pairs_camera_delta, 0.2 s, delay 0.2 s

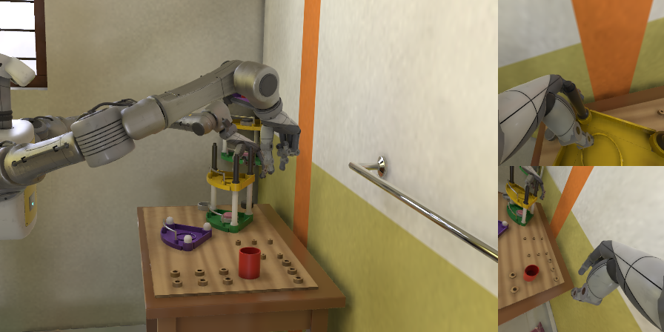R 65 0 1482, -3 98 22, 62 -15 77, 17, tips 15 27 134, 17 75 135, 7 47 80, -11 43 71. L 3 27 2121, 5 99 -9, -92 1 -39, 75, tips 11 -5 134, 26 -97 136, 7 -97 135, -11 -44 71. Base. Camera 663, 3 -98 -22

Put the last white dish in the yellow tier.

R: position x=+0 y=+0 z=+0 rotation rx=+0.1 ry=+0.0 rz=+0.0 grip=-1 thumb thumb_x=+0 thumb_y=+1 thumb_z=+0 index index_x=+0 index_y=+0 index_z=+0 middle middle_x=+0 middle_y=+0 middle_z=+0 ring ring_x=+0 ring_y=+1 ring_z=-1 | L: position x=+0 y=-16 z=-3 grip=+1 thumb thumb_x=+0 thumb_y=+0 thumb_z=+0 middle middle_x=+0 middle_y=+1 middle_z=+0 ring ring_x=+0 ring_y=+0 ring_z=+0 | base forward=+0 left=+0 turn_left=+0.0
